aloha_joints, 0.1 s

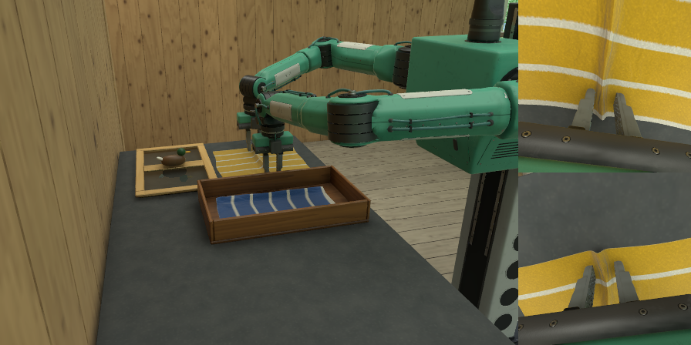R joints 93 75 -104 106 -93 79 -56, 514 -463 13, 0 0 -100, -100 6 0, 26. L joints 87 -13 -97 70 89 -83 -10, 520 -219 13, 0 0 -100, -100 5 0, 26. Torso joints 532. Base. Camera 861 939 522, -23 -89 -39, -97 26 -2
[1.519, -0.221, -1.701, 1.225, 1.562, -1.444, -0.169, 0.23, 1.622, 1.311, -1.816, 1.849, -1.615, 1.379, -0.974, 0.24, 0.532, 0.000, 0.000, 0.000]

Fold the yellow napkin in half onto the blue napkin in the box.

[1.514, -0.222, -1.704, 1.224, 1.559, -1.441, -0.169, 0.17, 1.617, 1.312, -1.819, 1.847, -1.617, 1.372, -0.976, 0.18, 0.531, 0.000, 0.000, 0.000]
